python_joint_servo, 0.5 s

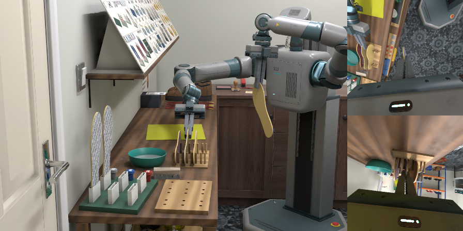R joints 87 20 -94 80 60 -28 -147, 840 79 890, 61 61 -50, -71 70 0, 4. L joints 125 40 -99 100 115 -96 -50, 576 218 1082, 8 -2 -100, -94 32 -8, 3. Torso joints 563. Base. Camera 2212 1654 1446, -62 -75 -22, -77 64 -1
right.servo_j([1.525, 0.346, -1.647, 1.396, 1.040, -0.492, -2.561])
right.gripper.move(0.004)
left.servo_j([2.179, 0.705, -1.724, 1.743, 2.000, -1.675, -0.864])
left.gripper.move(0.003)
torso.move(0.563)
base.move(0.000, 0.000, 0.000)

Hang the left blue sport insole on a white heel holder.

right.servo_j([1.700, 0.324, -1.661, 1.386, 1.306, -0.665, -2.657])
right.gripper.move(0.000)
left.servo_j([2.180, 0.705, -1.724, 1.744, 2.000, -1.675, -0.864])
left.gripper.move(0.000)
